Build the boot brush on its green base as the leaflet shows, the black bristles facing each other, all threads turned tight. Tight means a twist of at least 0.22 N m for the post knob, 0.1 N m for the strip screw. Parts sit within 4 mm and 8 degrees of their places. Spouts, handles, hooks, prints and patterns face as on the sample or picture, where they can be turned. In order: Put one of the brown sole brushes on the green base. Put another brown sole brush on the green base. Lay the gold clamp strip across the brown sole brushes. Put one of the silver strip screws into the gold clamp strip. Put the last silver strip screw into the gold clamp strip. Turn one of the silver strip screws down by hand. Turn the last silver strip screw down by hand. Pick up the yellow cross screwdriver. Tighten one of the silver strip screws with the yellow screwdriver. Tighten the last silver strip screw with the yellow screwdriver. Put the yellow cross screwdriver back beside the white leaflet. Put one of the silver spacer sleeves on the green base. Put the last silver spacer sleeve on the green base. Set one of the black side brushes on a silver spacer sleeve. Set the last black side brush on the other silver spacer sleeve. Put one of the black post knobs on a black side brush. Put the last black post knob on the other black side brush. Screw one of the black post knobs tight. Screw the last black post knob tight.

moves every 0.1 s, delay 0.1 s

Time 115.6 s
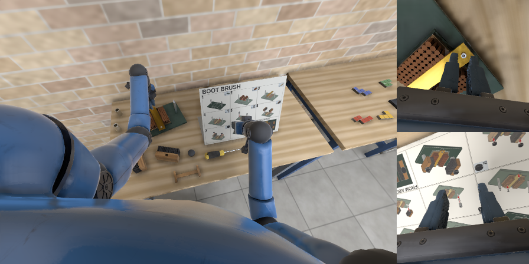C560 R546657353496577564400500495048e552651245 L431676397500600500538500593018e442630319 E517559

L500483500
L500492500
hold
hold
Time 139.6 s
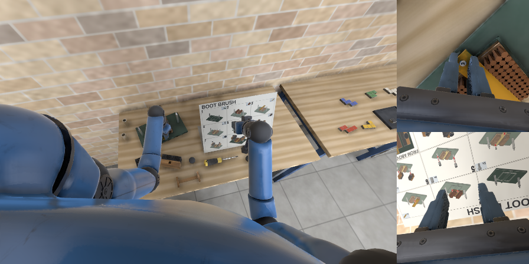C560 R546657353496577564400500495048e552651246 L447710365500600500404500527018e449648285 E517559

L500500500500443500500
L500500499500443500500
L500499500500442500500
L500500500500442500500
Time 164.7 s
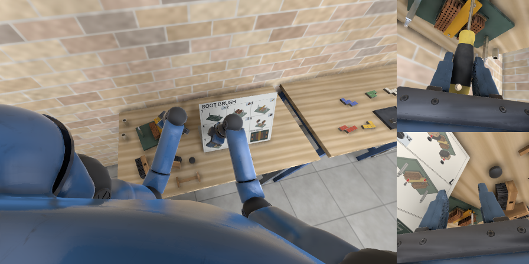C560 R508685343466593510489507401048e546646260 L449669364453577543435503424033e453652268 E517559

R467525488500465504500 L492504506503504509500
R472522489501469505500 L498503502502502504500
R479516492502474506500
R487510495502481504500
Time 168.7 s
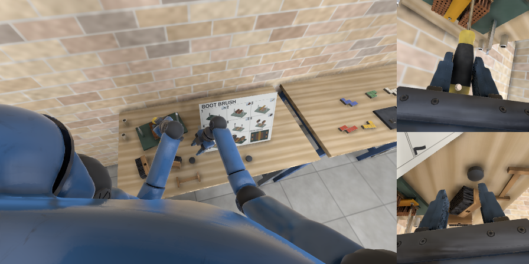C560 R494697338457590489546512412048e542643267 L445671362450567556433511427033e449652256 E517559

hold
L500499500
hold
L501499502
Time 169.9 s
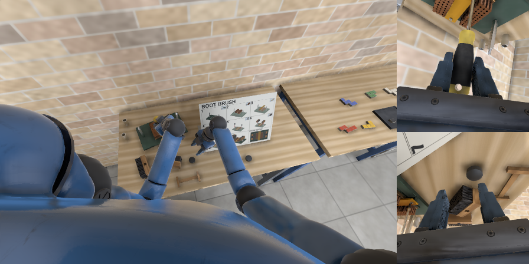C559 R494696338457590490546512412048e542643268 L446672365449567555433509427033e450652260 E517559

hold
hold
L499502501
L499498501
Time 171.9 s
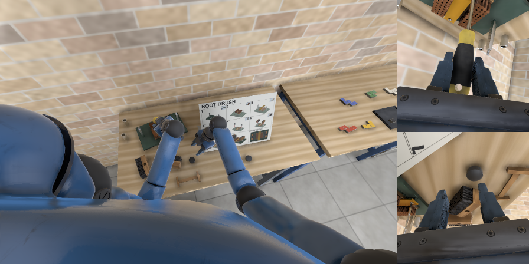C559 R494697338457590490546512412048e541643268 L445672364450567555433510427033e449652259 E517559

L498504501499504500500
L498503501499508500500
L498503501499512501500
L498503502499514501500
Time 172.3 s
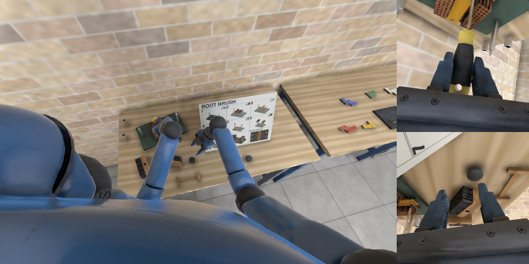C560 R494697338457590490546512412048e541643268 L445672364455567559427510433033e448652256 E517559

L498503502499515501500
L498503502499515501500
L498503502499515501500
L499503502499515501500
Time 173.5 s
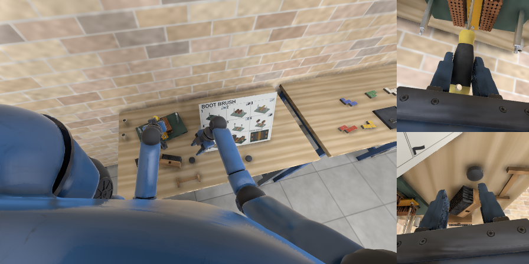C560 R494697338457590490546512412048e541643268 L444672365487567573404509474033e449651245 E517559

L499503501499512501500
L499503502499514501500
L500503502499515501500
L500503502499515501500
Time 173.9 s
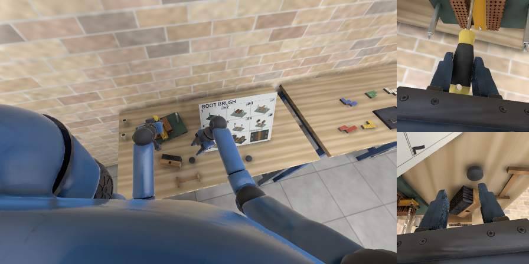C560 R494697338457590490546512412048e542643267 L444672366502567574401510494033e451651245 E517559

L500502502499515501500
L500502502500515501500
L500502501500516501500
L500502501500515501500
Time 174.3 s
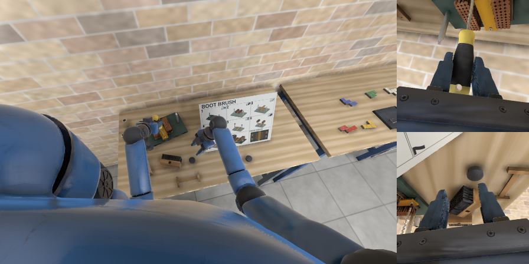C560 R494697338457590490546512412048e542643267 L444672367519567572402510517032e452652249 E517559

L500502501500509501500
hold
hold
L500502501500505501500
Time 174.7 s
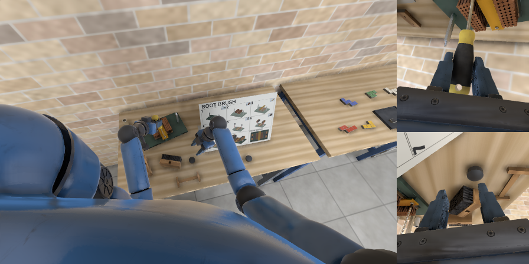C560 R494697338457590490546512412048e542643267 L444672367524567570403509524032e452652251 E517559

L500503501500509501500
L500502502500512501500
L500502502500514501500
L500502502500515501500
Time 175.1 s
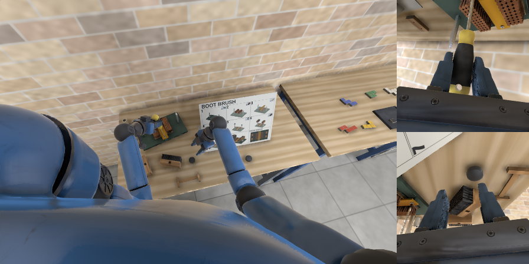C560 R494697338457590490546512412048e541643267 L445672367533567567408509537032e452652254 E517559

L501502502500516501500
L501502502500516502500
L501502501500516501500
L500502501500515501500
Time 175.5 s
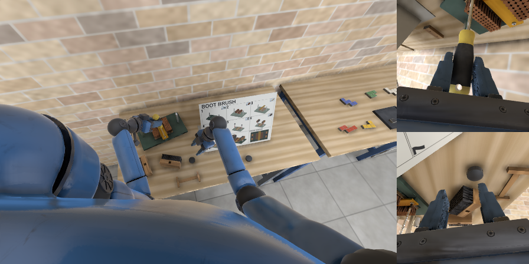C560 R494697338457590490546512412048e541643267 L445672368549567556420509559032e448652264 E517559

L501502501500516501500
L501502501500516501500
L501502501500515501500
L500502501500510501500
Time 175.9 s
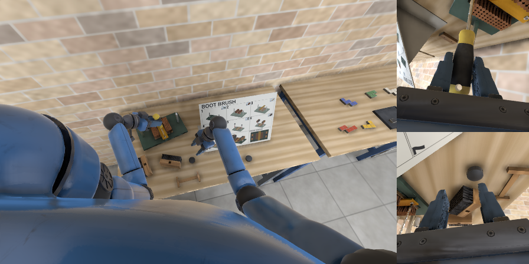C560 R494697338457590490546512412048e542643267 L446672368560567545434509574032e444651272 E517559

hold
hold
L499502500501495501500
L499502500501489501500
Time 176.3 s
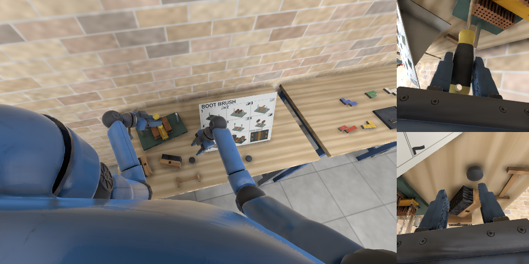C560 R494697338457590490546512412048e541643267 L446672368559567545433509574032e444651272 E517559

L499500500500491501500
L499498501
L500495501
L500493500
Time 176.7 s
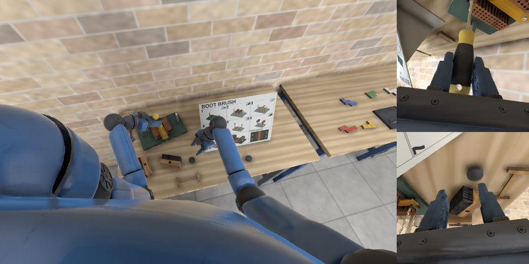C560 R494697338457590490546512412048e542643267 L445671368555567549428509569032e445652269 E517559

L500495499
hold
hold
hold
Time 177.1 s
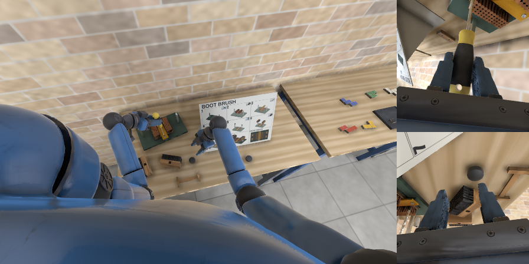C560 R494697338457590490546512412048e542643267 L445670368555567550428509569032e446652269 E517559

L500492500
L500485501
R500500500 L499485501498497501500
L498488502494492502500
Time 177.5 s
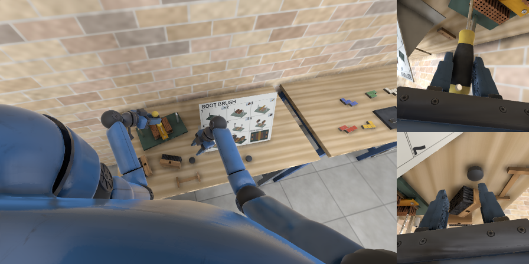C560 R494697338457590490546512412048e542643267 L445666368554568550426509567032e445651270 E517559

L496491507490484503500
L493494512487477504500
L491497515486471505500
L489498518487467506500
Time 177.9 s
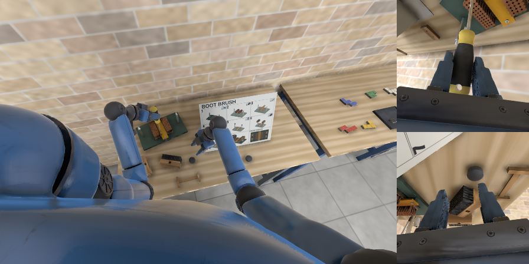C560 R494697338457590490546512412048e542643267 L442663373532580550408514537032e445651275 E517559

L489500519490466506500
L489501519493466506500
L488502519497465507500
L488503519500464507500
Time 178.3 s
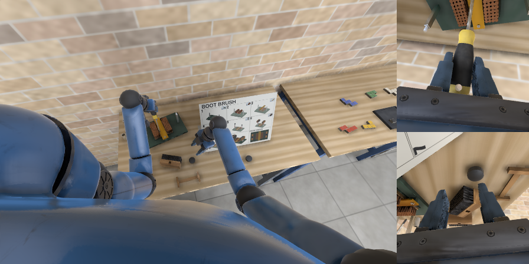C560 R494697338457590490546512412048e542643267 L437664382497587548402506484032e447649283 E517559

L489503519503465507500
L489504519506465507500
L489505518509466508500
L489506516511468508500
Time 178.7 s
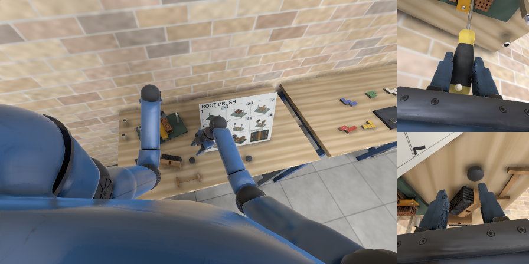C560 R494697338457590490546512412048e542643267 L433665389466583545420500440032e450648288 E517559

L491507513512472507500
L493507510512477506500
L496507505510484505500
L498506502506491503500
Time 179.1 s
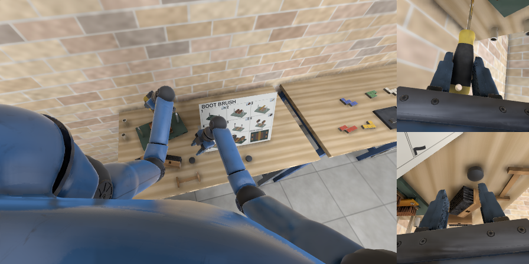C560 R494697338457590490546512412048e542643267 L429669395440569540451507413032e454645294 E517559

L499503500503496501500
L499500499
hold
hold
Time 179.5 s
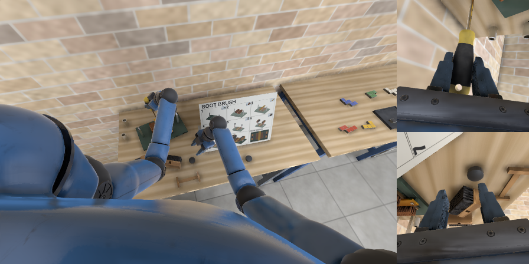C560 R494697338457590490546512412048e542643267 L429670395438567540454509412032e455645294 E517559

L500502500
L500504500
L500504499500500501500
L500504499
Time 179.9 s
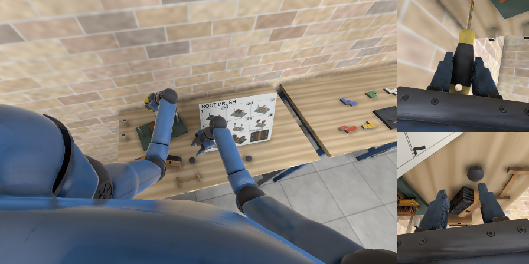C560 R494697338457590490546512412048e542643267 L429671395437567539454509412032e455645294 E517559

L500505499
L500504499
L500504500
hold
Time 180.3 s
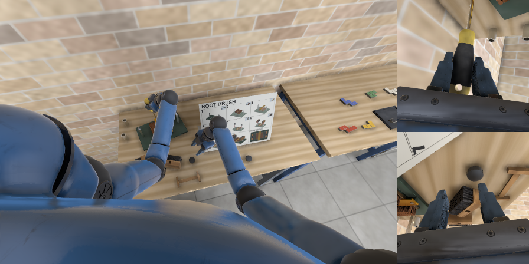C559 R494697338457590490546512412048e541643268 L429672395437567540454509412032e454645294 E517559

hold
L499504501499503499500
L498503501499508499500
L498503501499512500500
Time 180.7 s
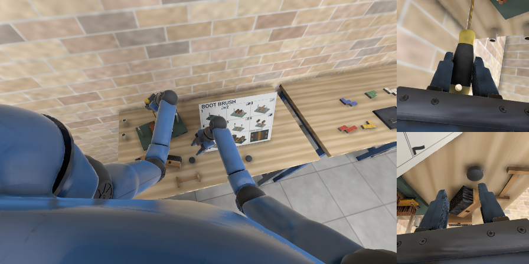C560 R494697338457590490546512412048e541643267 L429672396438567542451508413032e454646294 E517559

L499503501500514500500
L499503501500515500500
L499503501499516500500
L499503502499516500500
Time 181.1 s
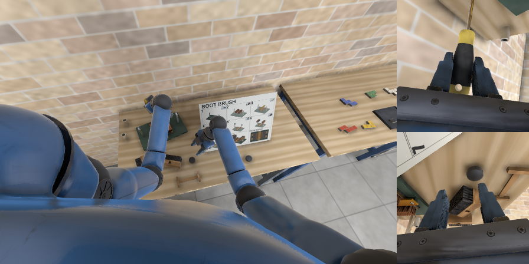C559 R494697338457590490546512412048e542643268 L429672396449567554433509426032e452648287 E517559

L499503501499515500500
L499503501499515500500
L499503501500514500500
L500503501500509500500
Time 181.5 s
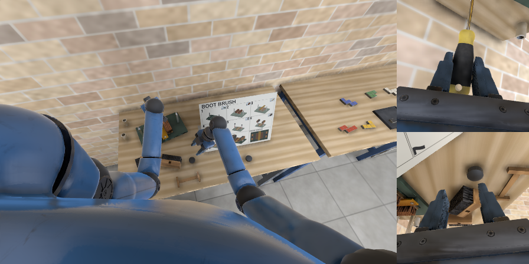C560 R494697338457590490546512412048e542643268 L428672397464567565417509445032e449650280 E517559

L500503501
hold
L500503501499500500500
hold
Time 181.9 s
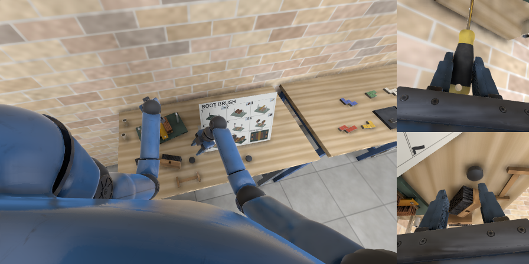C560 R494697338457590490546512412048e542643268 L428672397466567566415509448032e449650280 E517559

L500503500499501500500
L499503500500504500500
L499503501500508500500
L499503501499512500500
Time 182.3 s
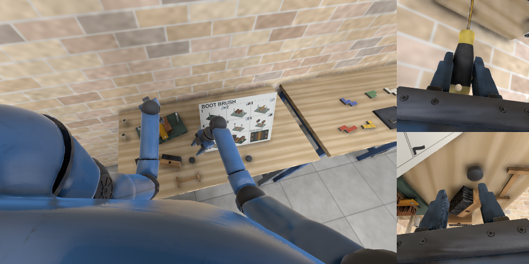C560 R494697338457590490546512412048e542643268 L428672397470567568412509453032e449650279 E517559

L499503502499514500500
L500503502499515500500
L500503501500515501500
L500503501500515501500
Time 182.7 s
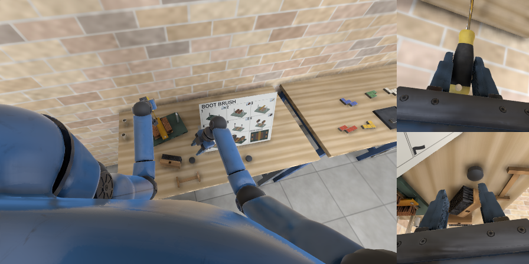C560 R494697338457590490546512412048e542643267 L428672397484567573405509471032e448650278 E517559

L500502501499515501500
L500502502499515500500
L500502502499515500500
L500502501500510501500
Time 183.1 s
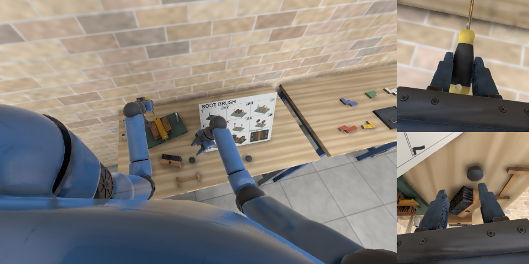C560 R494697338457590490546512412048e542643267 L428672398501567574401509493032e446650278 E517559

hold
hold
L500502500
L500502500499501500500
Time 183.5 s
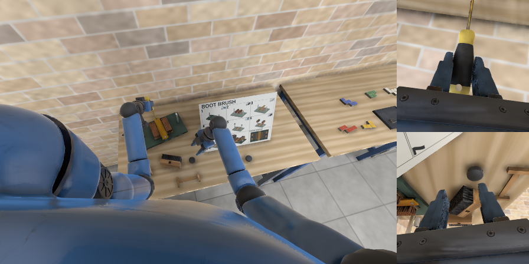C560 R494697338457590490546512412048e541643268 L428672398505566575400508499032e445650279 E517559

L500503501499504500500
L500503501499508500500
L500503501499512500500
L500502501499514501500
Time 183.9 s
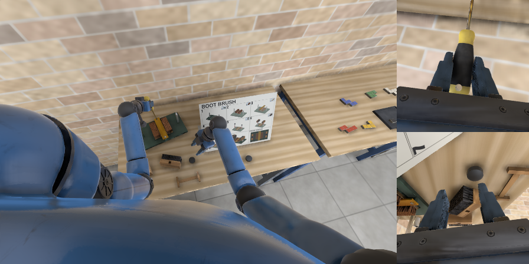C560 R494697338457590490546512412048e542643268 L428672399513567573401509509032e443650281 E517559

L501502501499515501500
L501502501499516501500
L500502501500516500500
L500502501500515500500
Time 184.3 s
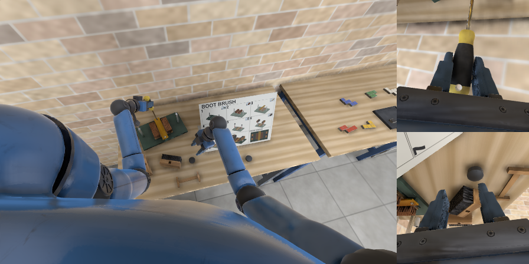C560 R494697338457590490546512412048e541643267 L428672399528567569405509531032e440648285 E517559

L501502501500515501500
L501502501499516501500
L501502501499516501500
L501502501500515501500
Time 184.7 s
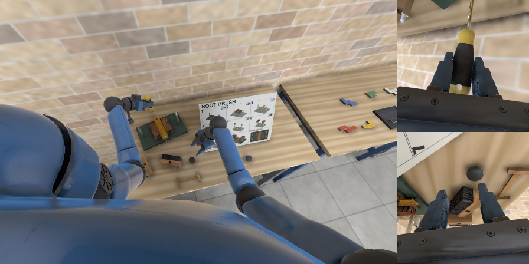C560 R494697338457590490546512412048e541643268 L429672400541567562413509548032e437646290 E517559

L500502500500510501500
hold
hold
L499502500499495501500
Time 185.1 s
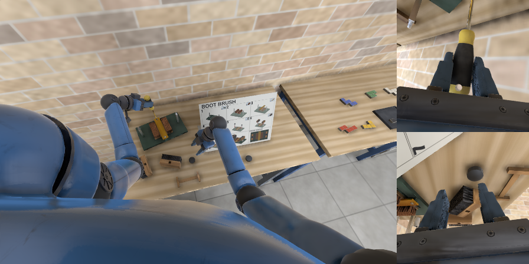C560 R494697338457590490546512412048e542643268 L429672400547567558418508557032e434644294 E517559

L499502499499489501500
L499500499500491501500
L499498499
L499495500
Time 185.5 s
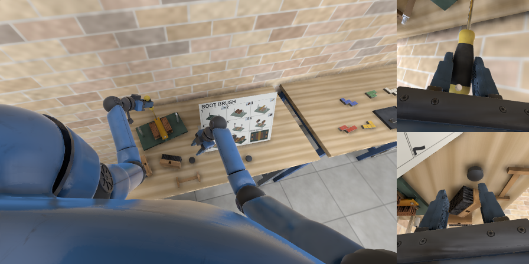C560 R494697338457590490546512412048e541643267 L429672399540567563412508547032e436646290 E517559

L499493500
L500494500
hold
hold
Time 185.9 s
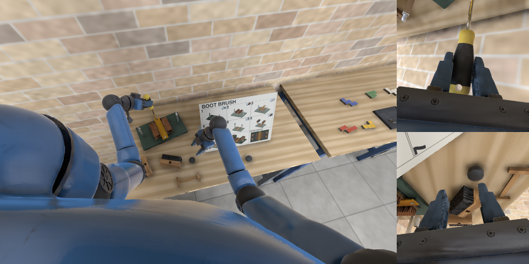C560 R494697338457590490546512412048e542643267 L429670399540567562412508547032e437646290 E517559

hold
R502500500500505498500 L500492500
R506499499500512496500 L501484499499500499500
R515497496500521495500 L503483496497497496500
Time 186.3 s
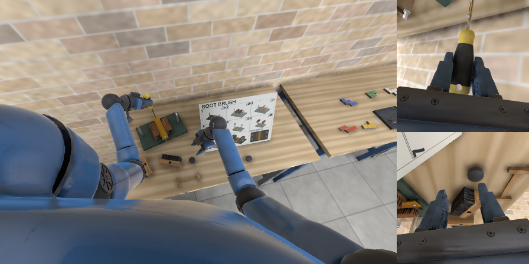C560 R495696338459591493538510408048e542644265 L429667399540568562412509547032e436645291 E517559

R524495494500528494500 L508487491494493493500
R530494492500533495500 L519495479489488488500
R535493491501536496500 L530503469484484483500
R537492491502537498500 L537510464482483481500
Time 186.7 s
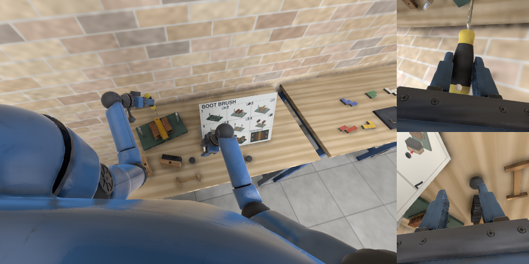C560 R506694335466594509498509400048e546648255 L435664393541570559409527532032e438647289 E517559

R537491491503537500500 L541515462482483482500
R537492491504537501500 L542518461481482482500
R537491491506536503500 L541519462481482483500
R537491491507535506500 L541520463481483484500
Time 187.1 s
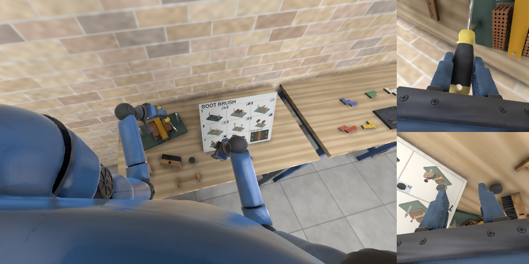C560 R525690331479592534439515422048e552652234 L455672374546574549419557491032e447651271 E517559

R537491491507535508500 L542520464480483484500
R535491492508535509500 L543521465480482484500
R533491492509533510500 L543521465480482485500
R528493493509528511500 L542521465479482486500
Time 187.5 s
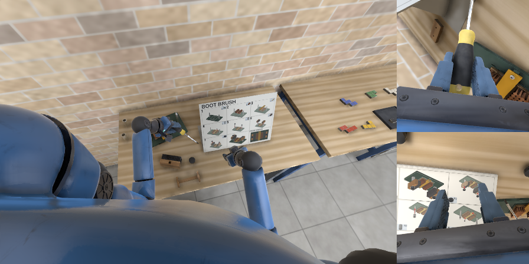C560 R541686327490584554407510466048e554651218 L474682358552576540441565452032e450652256 E517559

R521494495509523510500 L542522466479481486500
R512496498506517507500 L543522468478481486500
R506498500504510505500 L544522469477481487500
R502499501502505502500 L544524470477481487500
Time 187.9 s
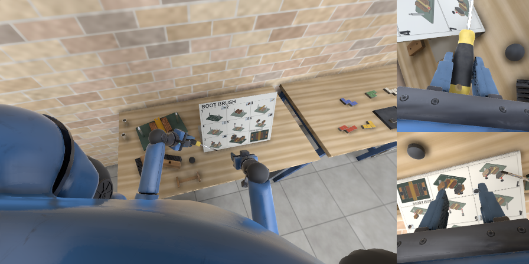C560 R547684326495577564400500493048e554650210 L493692344557577530473552419032e448651247 E517559

L543524472477480488500
L541525473476480489500
L539526476475480489500
L532525482478482490500
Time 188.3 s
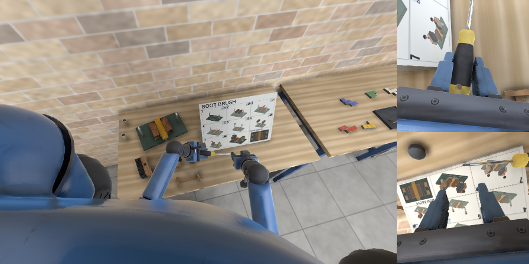C560 R547684326496577564400500494048e554650209 L510702332561576521503525403032e444651246 E517559

L522522488483486493500
L512518494489491496500
L504515498494495497500
L501512500
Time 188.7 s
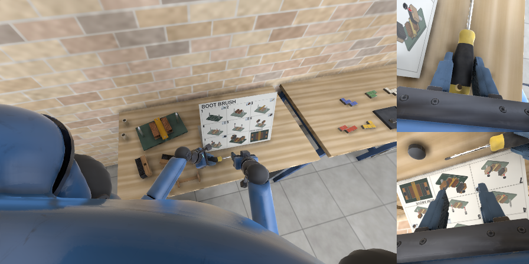C560 R547684326496577564400500494048e554650209 L518712327565575516523500403032e444651249 E517559

L500510501
L500505500
L500501500
hold
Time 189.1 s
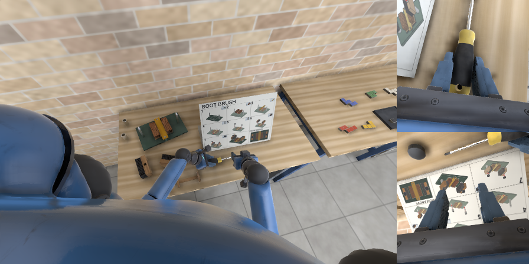C560 R547684326496577564400500494048e554650209 L518715328565574516524500403032e444651250 E517559

hold
L500500500500500500518
hold
hold
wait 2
